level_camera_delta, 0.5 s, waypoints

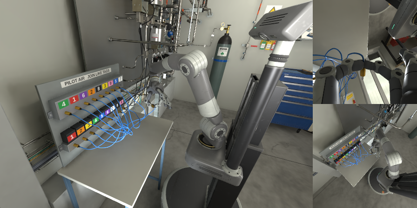R 15 423 803, 4 73 -68, 84 -39 -37, 0, tips 0 -14 158, 30 95 176, 0 6 160, -30 95 176. Camera 1353, 3 45 89, 100 -6 0

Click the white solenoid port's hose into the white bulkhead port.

R464476515482554477500t500508495i500500500m500486491r500500500
